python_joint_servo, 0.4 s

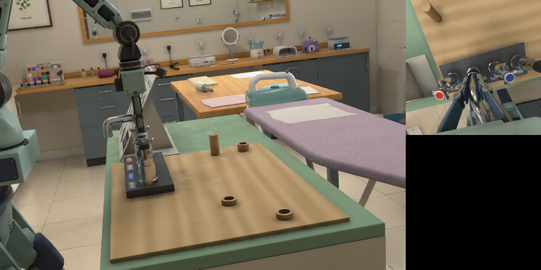R joints -1 13 6 125 -2 41 9, 403 43 126, 1 0 -100, -1 -100 0, 21. Torso joints 377. Base. Camera 369 -1304 436, 15 96 -24, 98 -18 -10
arm.servo_j([-0.016, 0.225, 0.110, 2.190, -0.040, 0.716, 0.159])
arm.gripper.move(0.021)
torso.move(0.377)
base.move(0.000, 0.000, 0.000)

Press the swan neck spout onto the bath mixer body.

arm.servo_j([-0.015, 0.227, 0.106, 2.184, -0.029, 0.725, 0.180])
arm.gripper.move(0.012)
